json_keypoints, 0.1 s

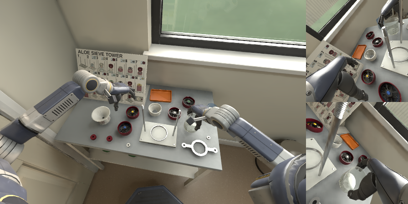R 438 -241 87, 0 1 -100, 100 9 0, 70, tips 15 5 124, 24 90 125, 6 90 125, -10 41 58, -21 40 53. L 536 94 153, 0 -1 -100, -64 77 0, 92, tips 15 7 124, 24 -100 125, 6 -100 125, -10 -41 66, -21 -39 59. Base. Head -5 52. Camera 108 -7 684, 62 -5 -78, -9 -100 0
{"right": {"points": [438.7, -242.0, 206.7, 393.7, -245.3, 86.8, 483.2, -237.4, 86.6], "thumb": [15.3, 5.1, 124.4], "index": [23.6, 89.6, 125.5], "middle": [6.2, 90.2, 124.9], "ring": [-9.6, 41.0, 58.2], "little": [-21.2, 39.9, 53.0]}, "left": {"points": [535.7, 94.9, 273.2, 499.4, 137.1, 152.9, 571.7, 51.0, 153.4], "thumb": [15.3, 7.1, 124.3], "index": [24.1, -100.4, 125.1], "middle": [6.4, -100.3, 125.0], "ring": [-10.3, -40.5, 66.2], "little": [-21.3, -39.4, 59.2]}, "base": [0.0, 0.0, 0.000], "head": [-0.089, 0.900]}

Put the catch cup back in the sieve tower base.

{"right": {"points": [456.2, -226.9, 241.1, 418.4, -228.8, 121.2, 493.2, -223.5, 121.0], "thumb": [16.1, 19.6, 123.7], "index": [23.0, 83.4, 125.7], "middle": [6.2, 82.0, 124.2], "ring": [-9.7, 41.3, 57.6], "little": [-21.2, 40.8, 51.6]}, "left": {"points": [536.0, 95.1, 273.0, 499.7, 137.1, 152.7, 571.9, 51.2, 153.3], "thumb": [15.4, 7.0, 124.3], "index": [24.0, -101.0, 125.1], "middle": [6.4, -100.5, 125.0], "ring": [-10.3, -40.6, 66.4], "little": [-21.5, -39.4, 58.5]}, "base": [-0.1, 0.1, 0.000]}
